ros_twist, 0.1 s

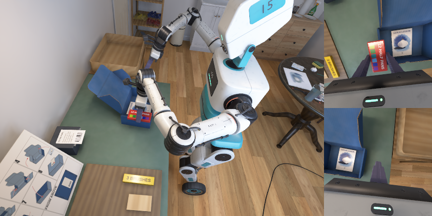R 496 -186 172, 35 -1 -94, -1 -100 0, 0. L 480 145 122, 9 0 -100, -4 -100 -1, 59. Base. Camera 398 709 826, -3 -67 -74, -99 -8 11

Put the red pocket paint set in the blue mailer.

right_twist: {linear: {x: 0.000, y: 0.000, z: 0.000}, angular: {x: 0.00, y: 0.00, z: 0.00}}
right_gripper: {position: 0.000}
left_twist: {linear: {x: 0.022, y: -0.239, z: -0.006}, angular: {x: 0.00, y: 0.00, z: 0.00}}
left_gripper: {position: 0.051}
cmd_vel: {linear: {x: 0.000, y: 0.000}, angular: {z: 0.00}}
